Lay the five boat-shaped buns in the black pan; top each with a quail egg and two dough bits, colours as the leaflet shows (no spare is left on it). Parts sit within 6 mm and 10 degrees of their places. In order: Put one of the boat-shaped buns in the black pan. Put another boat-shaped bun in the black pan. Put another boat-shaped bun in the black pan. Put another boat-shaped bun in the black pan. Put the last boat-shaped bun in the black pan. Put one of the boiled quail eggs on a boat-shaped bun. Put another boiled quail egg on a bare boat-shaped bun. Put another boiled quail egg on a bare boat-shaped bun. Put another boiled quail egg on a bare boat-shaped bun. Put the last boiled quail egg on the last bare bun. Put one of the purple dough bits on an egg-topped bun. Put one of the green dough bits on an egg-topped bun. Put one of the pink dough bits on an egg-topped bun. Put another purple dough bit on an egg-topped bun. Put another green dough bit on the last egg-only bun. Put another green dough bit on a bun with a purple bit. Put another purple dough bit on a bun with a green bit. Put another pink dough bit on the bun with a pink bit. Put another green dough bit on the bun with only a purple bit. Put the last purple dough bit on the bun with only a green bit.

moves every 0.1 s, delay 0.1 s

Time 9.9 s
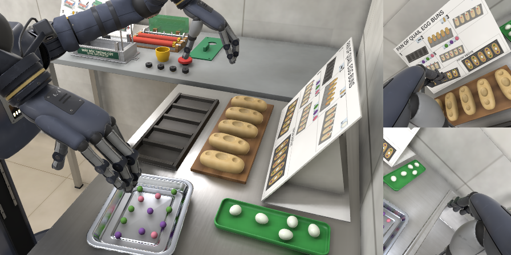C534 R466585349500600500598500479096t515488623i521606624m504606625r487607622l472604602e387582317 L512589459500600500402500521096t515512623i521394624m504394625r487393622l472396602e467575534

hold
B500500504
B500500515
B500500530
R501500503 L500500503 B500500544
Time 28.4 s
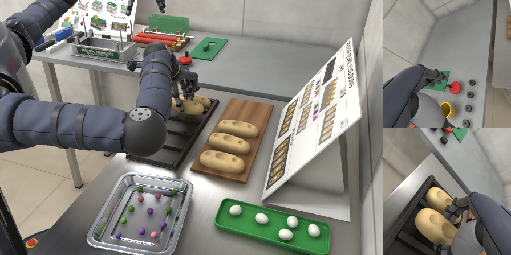C534 R496641491522597492537500593040t515519624i523574625m507574625r490541560l478541553e478599392 L462589559500600500404500471096t515512623i521394624m504394625r487393622l472396602e384583593

hold
hold
hold
R500500500t500502500m500499500
Rt500499500i500500501m500499500
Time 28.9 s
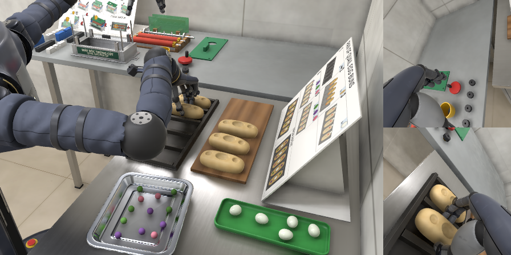C534 R496644490522597492536500593040t515519624i523574625m507574625r490541560l478541553e477601391 L462589559500600500404500471096t515512623i521394624m504394625r487393622l472396602e384583593

Rt500498500i500502500m500502500
Rt500497500i500503500m500503500
Rt500497500i500504500m500504500
Rm500504500r500500502l500500501
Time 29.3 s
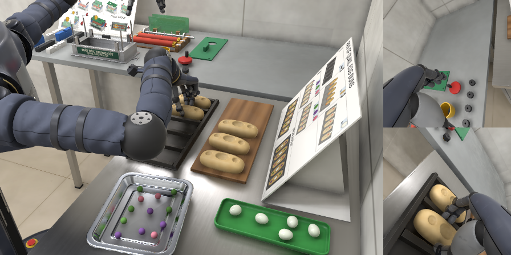C534 R496644490522597492537500593044t515517624i523576625m507575625r490541560l478541553e477601391 L462589559500600500404500471096t515512623i521394624m504394625r487393622l472396602e384583593

Rt500498500r500499503l501498503
Ri500501500r500498503
R500494500r500499503l500500502
R500483499i500501500l500500502
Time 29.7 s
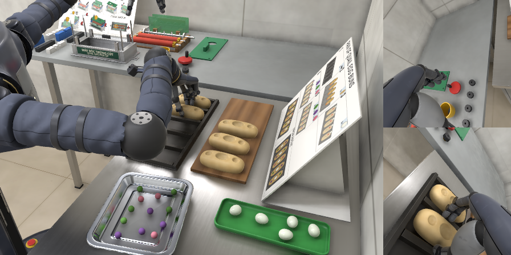C534 R496644490522597492536500593050t515514624i524579625m507579625r490540562l479539556e477601391 L462589559500600500404500471096t515512623i521394624m504394625r487393622l472396602e384583593

R508474495500501501500r500500502
R519469487501501504500r500500502l500500502
R531474478502500506500l500500502
R540486472503499507500r500501501e495496480
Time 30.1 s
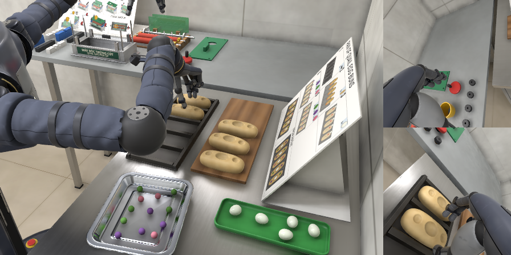C534 R500634488519598492537500593050t515514624i524580625m507579625r490540565l478539558e477596389 L462589559500600500404500471096t515512623i521394624m504394625r487393622l472396602e384583593

R544495469503500507500
R545498468502500507500
R544501469502500506500
R542501471502500506500
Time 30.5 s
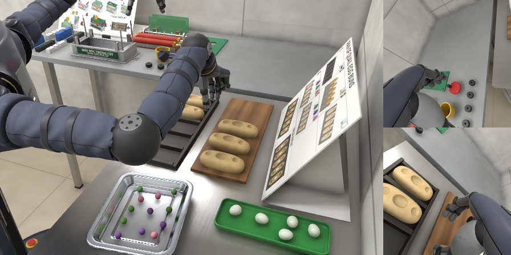C534 R518630474509600496537500593050t515514624i524580625m507579625r490540566l478539559e475597382 L462589559500600500404500471096t515512623i521394624m504394625r487393622l472396602e384583593

R535504475502500505500
R524508482502500504500
R514507490501500502500
hold
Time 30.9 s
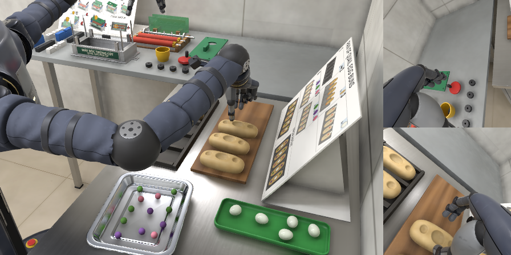C534 R533632464501600500537500593050t515514624i524580625m507579625r490540566l478539559e475599382 L462589559500600500404500471096t515512623i521394624m504394625r487393622l472396602e384583593

hold
hold
hold
R501511499t500496500i500504500m500505500
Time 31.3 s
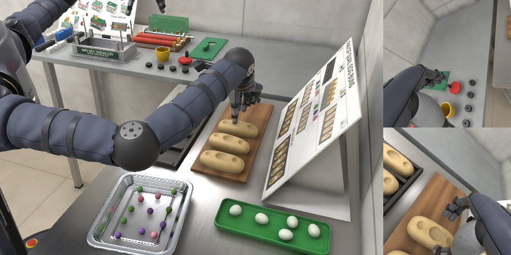C534 R534633463500600500536500593050t515514624i524580625m507579625r490540566l478539559e475600382 L462589559500600500404500471096t515512623i521394624m504394625r487393622l472396602e384583593

R501522499
R501524500
R500519500
R500511500500499500500
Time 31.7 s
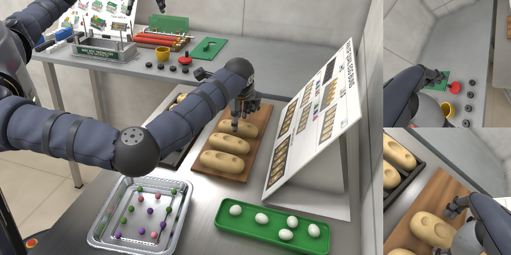C534 R534640463500600500537500593058t515511624i524583625m507584625r490540566l478539559e475603382 L462589559500600500404500471096t515512623i521394624m504394625r487393622l472396602e384583593

hold
hold
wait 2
Rt500506500i500496500m500496500
Ri500495500m500495500
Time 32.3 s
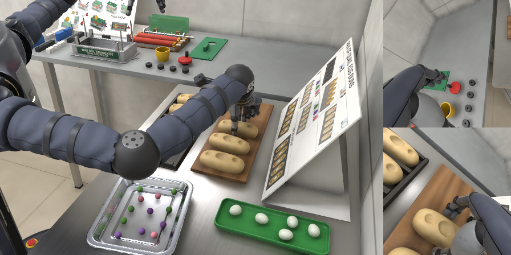C534 R534643463500600500536500593058t515510624i524583625m507584625r490540566l478539559e475605382 L462589559500600500404500471096t515512623i521394624m504394625r487393622l472396602e384583593

Rt500506500i500495500
Rt500504500i500495500m500495500
Rt500504500i500495500m500495500
Ri500498500m500495500
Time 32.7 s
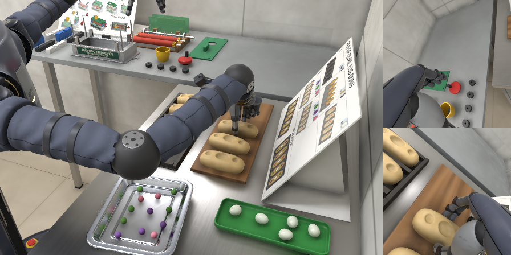C534 R534643463500600500536500593047t515517624i524578625m507579625r490540566l478539559e475605382 L462589559500600500404500471096t515512623i521394624m504394625r487393622l472396602e384583593

Rt501500500m499500500
Rt501505500i500498500m499499500r500500499l501500499
R499498500r500500497l501500497
R498489500t500506499i500497499m500497499e500492498
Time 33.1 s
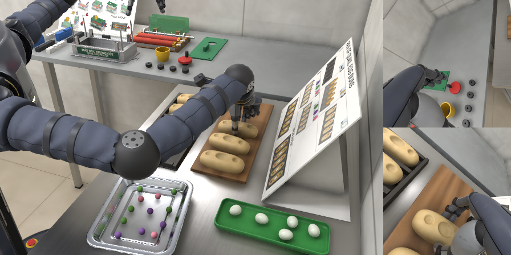C534 R534643463500600500536500593045t515517624i524577626m506577625r490540565l479539559e475605382 L462589559500600500404500471096t515512623i521394624m504394625r487393622l472396602e384583593

R496479501t500506499i500496499m500496499r500500497
R484472504r500500497l500500498
R470472507l500500498
R458480509r500501498l500501498
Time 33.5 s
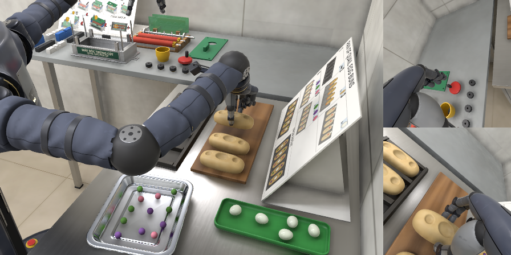C534 R529633464500600500536500593042t515518624i524576625m506576625r490540562l479540556e475601381 L463589559500600500404500471096t515512623i521394624m504394625r487393622l472396602e384583593

R451491511
R449498512501500501500e495495486
R449500512r500501499l500500499
R451502511
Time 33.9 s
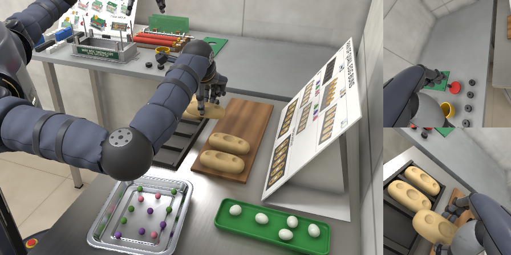C534 R508630469500600500536500593041t515519624i524575625m506575625r490541560l479541554e472598374 L462589559500600500404500471096t515512623i521394624m504394625r487393622l472396602e384583593

R456505510
R468509508
R481512505
R492509502
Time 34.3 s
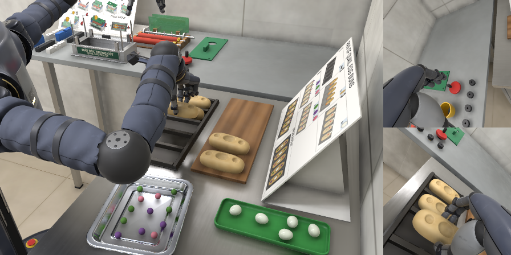C534 R492633473500600501536499593041t515519624i524575625m506575625r490542559l478540553e472598372 L462589559500600500404500471096t515512623i521394624m504394625r487393622l472396602e385583593

R498503500
hold
hold
R501511500
R501522500
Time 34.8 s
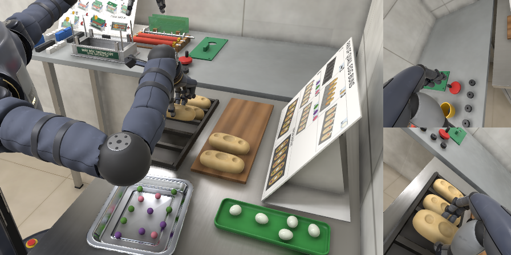C534 R490634474500600501536500593041t515519624i524575625m506575625r490542559l478540553e472599372 L462589559500600500404500471096t515512623i521394624m504394625r487393622l472396602e385583593

R501523500
R501518500
R500511500
Rt499505500i499497500m501498500
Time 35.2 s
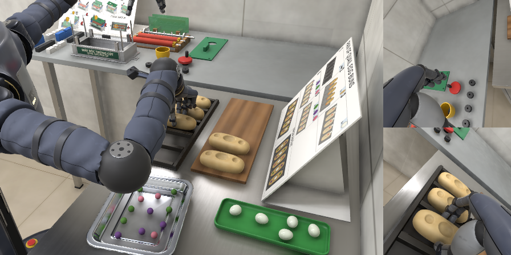C534 R491643474500600500536500593040t515519624i524575625m506575625r490542559l478540553e471604372 L462589559500600500404500471096t515512623i521394624m504394625r487393622l472396602e385583593

hold
hold
Rt500504500
Rt500501500i500499500m500499500
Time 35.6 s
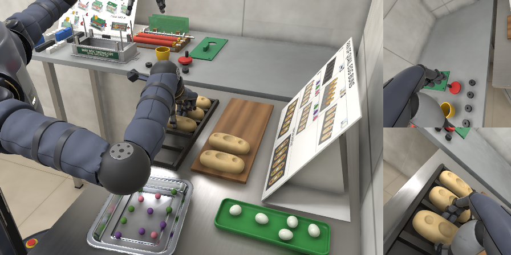C534 R491644474500600500536500593040t514520624i523574625m507575625r490542559l478540553e471604372 L462589559500600500404500471096t515512623i521394624m504394625r487393622l472396602e385583593

Rt500499500i500501500m500501500
Rt501498500i500503500m500503500
Rt501496500i500504500m500504500
Ri500504500m500504500
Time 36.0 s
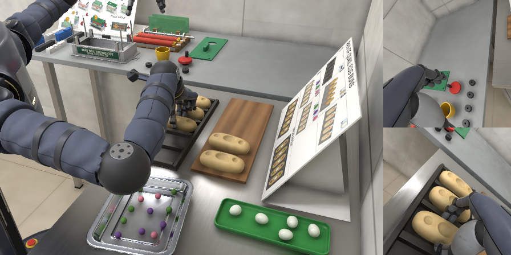C534 R491644474500600501536500593042t514518625i523575625m507576625r490542559l478540553e471604372 L462589559500600500404500471096t515512623i521394624m504394625r487393622l472396602e385583593

Ri500502500
Rt500498500i500501500r500500502l500499502
R500498500m499500500l501498503
R500489499i500501500l501498503
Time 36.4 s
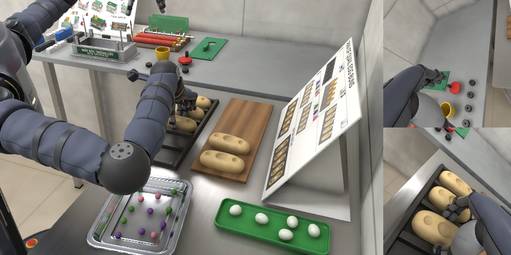C534 R491644474500600501536500593049t515515625i523579625m507580625r490542560l478540554e471604372 L462589559500600500404500471096t515512623i521394624m504394625r487393622l472396602e385583593

R502479498499501500500r500500502l501499503e501488500
R511471491499502500500r500500502e499484495
R521469483500503500500e497484492
R532478475500505500500r500500502l500500501
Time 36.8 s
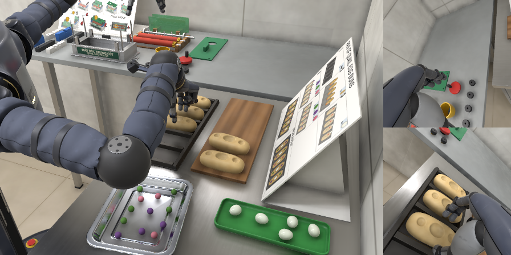C534 R493636472500600500537500593050t515514625i523580625m506580625r490542563l479538557e471600371 L462589559500600500404500471096t515512623i521394624m504394625r487393622l472396602e384583593

R539489469500505500500
R542496467500505500500l500501501
R542500467500505500500r500499501
R540502469499504500500l500501501
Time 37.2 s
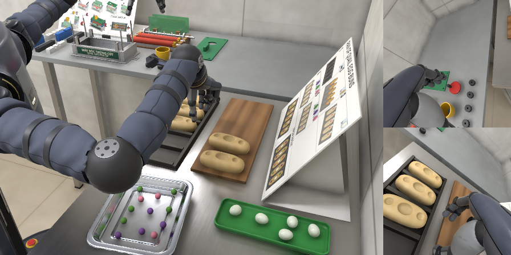C534 R509630459500600500544500590050t515514625i523580625m506580625r490542564l479538559e468598366 L462589559500600500404500471096t515512623i521394624m504394625r487393622l472396602e384583593

R536502472499504499500r500499501
R528505478500503499500
R518508485500502500500
R508506493
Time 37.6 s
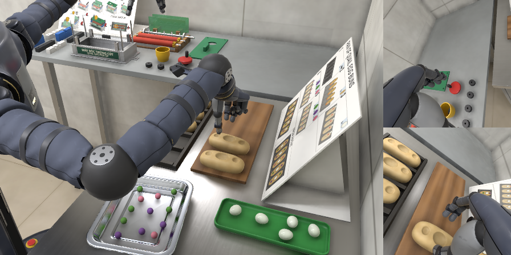C534 R524631447500600500549500587051t515514625i523580625m506580625r490540566l479539559e467599363 L462589559500600500404500471096t515512623i521394624m504394625r487393622l472396602e384583593

R502502499500501499500
hold
hold
hold
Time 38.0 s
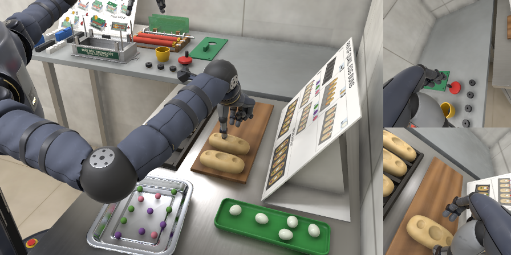C534 R526633445500600500550500587051t515514625i523580625m506580625r490540566l479539559e467600363 L462589559500600500404500471096t515512623i521394624m504394625r487393622l472396602e384583593

hold
R500511500t500496500i500504500m500504500e499499498
R500521500e498505497
R500522500500499501500e498509498
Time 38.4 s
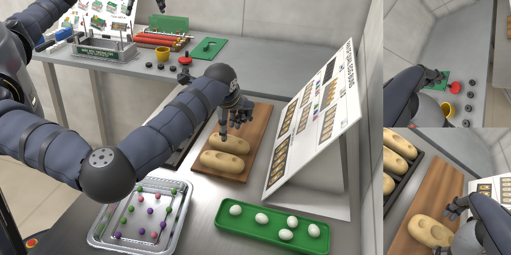C534 R526636445500600499550500587054t515513625i523582625m506581625r490540566l479539559e466600363 L462589559500600500404500471096t515512623i521394624m504394625r487393622l472396602e385583593

R501519500
R501511500
hold
R499500500
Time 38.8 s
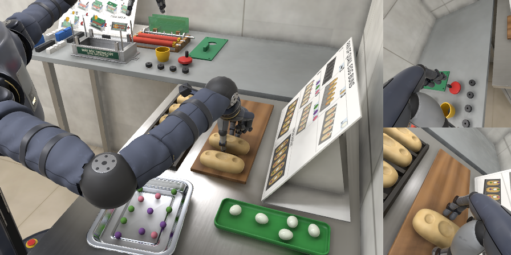C534 R526643445499600499549501587058t514511625i523583625m506584625r490540566l479539559e466603363 L462589559500600500404500471096t515512623i521394624m504394625r487393622l472396602e384583593

hold
Rt501505500i500496500m500496500
Ri500495500m500495500
Rt500505500i500495500m500495500
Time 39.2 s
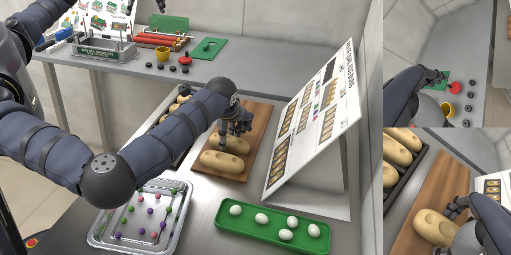C534 R526643445499600499549501587054t515512625i523582625m506582626r490540566l479539559e466603363 L462589559500600500404500471096t515512623i521394624m504394625r487393622l472396602e384583593

Rt500504500i500495500m500495500
Rt500504500i500495500m500495500
Rt500504500i500495500m500495500
Rt500501500i500499500m500499500
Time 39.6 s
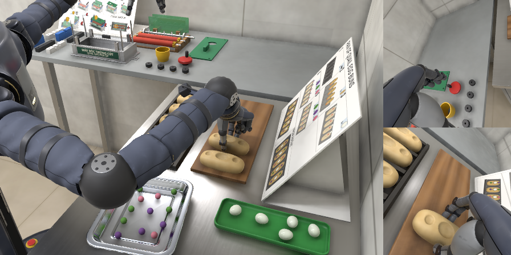C534 R526643445499600499549501587045t515516625i523576625m506576626r490540566l479539559e466603363 L462589559500600500404500471096t515512623i521394624m504394625r487393622l472396602e384583593

Rt500506499i500499500m500498499r500500498l500500498
R500498500r500500497
R499489500t500507499i500497500m500497499l501500497
R496479501i500496499m500496499r500500497
R485473505501498500500r500500497l501501498
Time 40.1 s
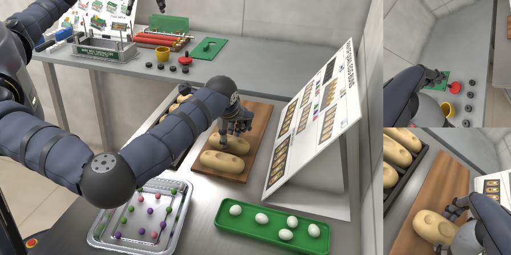C534 R526641445499600499549501587043t515518624i524576626m506576625r490540563l479539557e466603363 L462589559500600500404500471096t515512623i521394624m504394625r487393622l472396602e384583593

R472472508501497500500m500496499l500500498
R459481510500496500500
R453491512500496500500t501506499r500501498l500501498e493494489
R450498514500495500500e494495491
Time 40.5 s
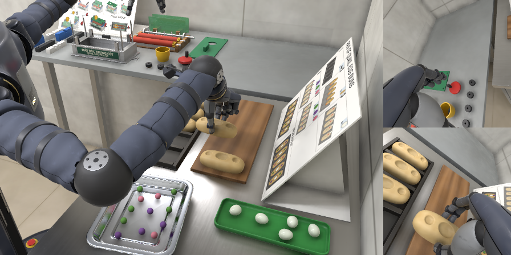C534 R515630448500600500546500589042t515518624i524575625m506575625r490540560l479540555e465599360 L462589559500600500404500471096t515512623i521394624m504394625r487393622l472396602e384583593

R450500514500495500500
R453502513500496500500
R458505511500496500500
R469509508500496501500
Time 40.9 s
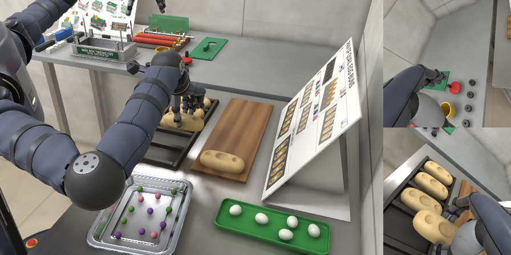C534 R493630455501600500540500592041t515519624i524574625m506575625r491541559l479541553e462598357 L462589559500600500404500471096t515512623i521394624m504394625r487393622l472396602e384583593

R482512505
R492509503
hold
hold
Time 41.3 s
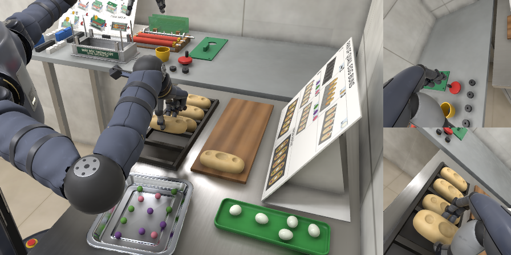C534 R484634457500600500537500593040t515519624i524574625m506574625r491541559l479541553e462600357 L462589559500600500404500471096t515512623i521394624m504394625r487393622l472396602e384583593

hold
R500511500500499500500
R500521500
R501523499
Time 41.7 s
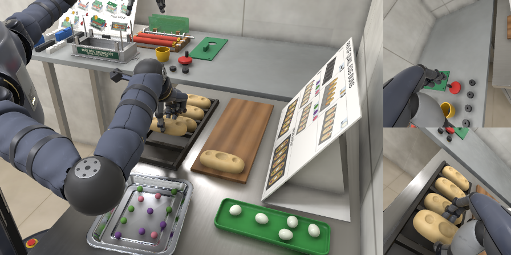C534 R484638457500600500536500593040t515519624i524574625m506574625r491541559l479541553e462600357 L462589559500600500404500471096t515512623i521394624m504394625r487393622l472396602e384583593

R501518499
R500510500
R499503500500499500500
hold
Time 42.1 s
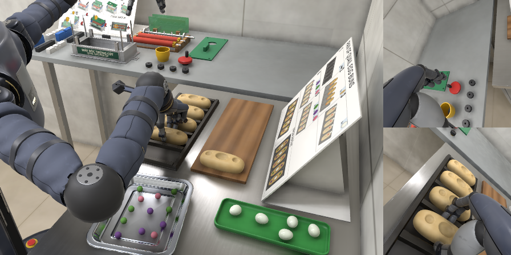C534 R484644457500600500535500594040t515519624i524574625m506574625r491541559l479541553e462604356 L462589559500600500404500471096t515512623i521394624m504394625r487393622l472396602e384583593

hold
Rt500503500m500498500
Rt500501500i500499500m500499500
Rt500499500i500501500m500501500
Rt500498500i500503500m500503500
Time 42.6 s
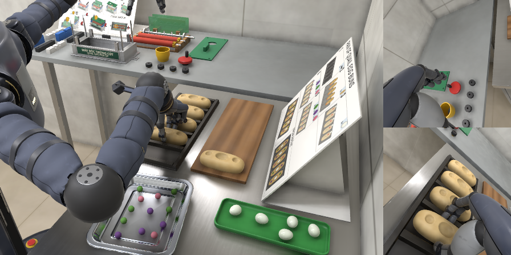C534 R484644457500600500535500594040t515519624i524574625m506574625r491541559l479541553e462604356 L462589559500600500404500471096t515512623i521394624m504394625r487393622l472396602e384583593

Rt500497500i500504500m500504500
R500500500t500497500
Rt500497500m500502500
Ri500501500m500502500r500500502l500499502
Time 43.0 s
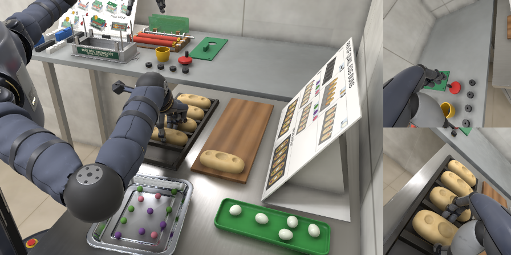C534 R484644457500600500535500594047t515516624i524578625m506578625r491541559l479541553e462604356 L462589559500600500404500471096t515512623i521394624m504394625r487393622l472396602e384583593

R500498500i500501500r500500504l500500503
R500489500
R503478498r499500503l500500503e501488500
R512470490500501500500
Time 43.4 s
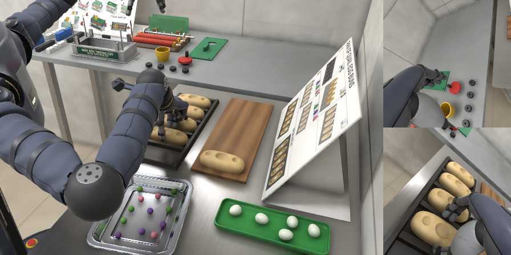C534 R484641457500600500535500594050t515514624i524579625m506580625r491541563l478541556e462603356 L462589559500600500404500471096t515512623i521394624m504394625r487393622l472396602e384583593

R522468481500502500500r500500502
R532478472r500500502l500499501
R539490466500501500500
R542497464500502500500r500499501
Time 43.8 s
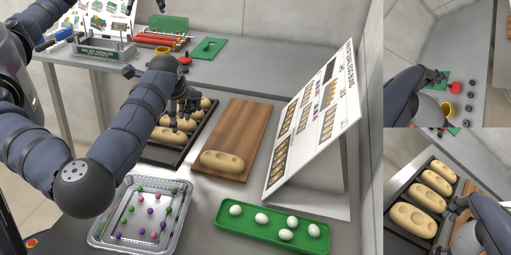C534 R495630448500600500536500593050t515514624i524579625m506580625r490541565l478540558e459598353 L462589559500600500404500471096t515512623i521394624m504394625r487393622l472396602e385584593

R542500465500502500500r500499501l501500501
R540502467500502500500
R536503469e498500498
R527506476500501500500e499499499
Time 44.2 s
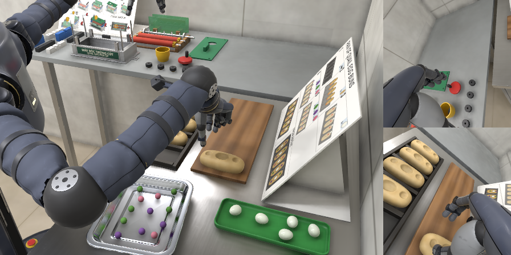C534 R513630432500600501539499592050t515514624i524579625m506580625r490540566l479539559e457600350 L462589559500600500404500471096t515512623i521394624m504394625r487393622l472396602e385584593

R518508484
R509506493
hold
R500500500
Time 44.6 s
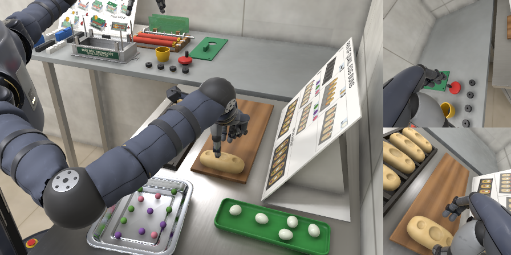C534 R520633426500600501540499592050t515514624i524579625m506580625r490540566l479540559e456600350 L462589559500600500404500471096t515512623i521394624m504394625r487393622l472396602e384583593

hold
R500501500t500496500i500505500m500504500
R500511500499501499500
R500521500t500496500
R499523500
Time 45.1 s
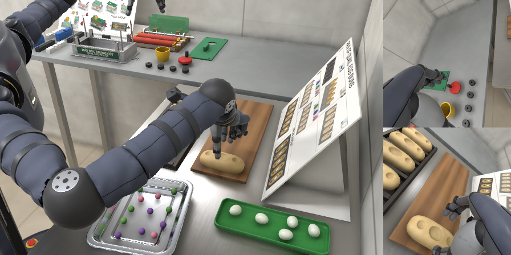C534 R520635426500600500540500592056t515512624i524583625m506583625r490540566l479540559e456600350 L462589559500600500404500471096t515512623i521394624m504394625r487393622l472396602e384583593

R500518500
R500510500
R500503500
hold
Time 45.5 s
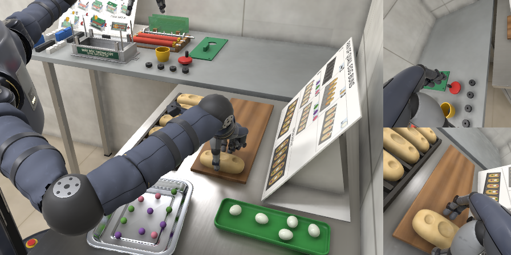C534 R520642426501600500540500591059t515510624i524584625m506584625r490540566l479540559e455603349 L462589559500600500404500471096t515512623i521394624m504394625r487393622l472396602e384583593

hold
Rt500506500i500494500m500495500
hold
Rt500506500m500495500
Rt500504500i500495500m500495500
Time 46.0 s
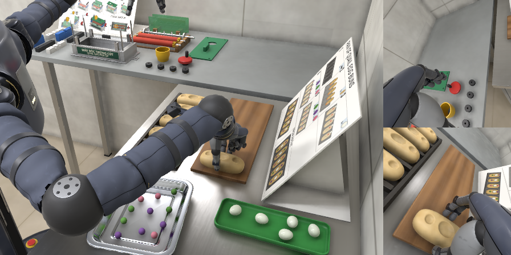C534 R520643426501600500540500591051t515514624i524580625m506580625r490540566l479540559e455603349 L462589559500600500404500471096t515512623i521394624m504394625r487393622l472396602e384583593

Rt500504500i500495500m500495500
Rm500495500
Rt500502500i500501500m500499500
Rt500506499i499500500m500499499r500500498l500500498
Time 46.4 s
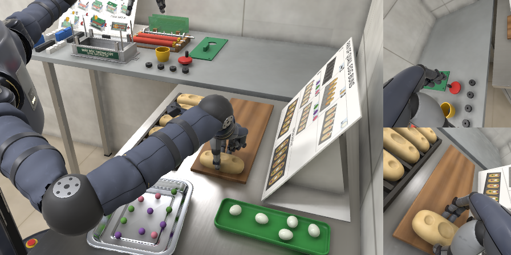C534 R520642426501600500540500591045t515516624i524575625m506576625r490540566l479540559e455603349 L462589559500600500404500471096t515512623i521394624m504394625r487393622l472396602e384583593

R499494500r500500497
R498484500t500507499i500497500m500497499l500500497
R490475503t500505500r500500497
R477472508r500500497l500500498
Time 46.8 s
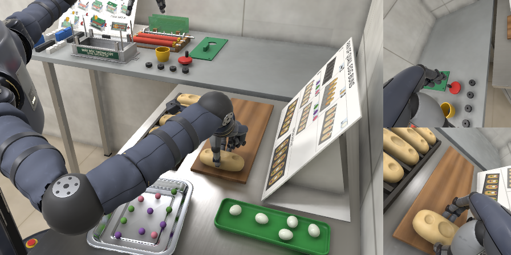C534 R520639426501600500540500592043t515518624i523577625m506577625r490540564l479540557e455602349 L463589559500600500404500471096t515512623i521394624m504394625r487393622l472396602e384583593

R465477512500499500500i500497500m500496500l500501498
R456486515500498501500r500501498l500501498
R452495516t501506499e490493489
R451499516500499501500i500497499m500496499r500501499
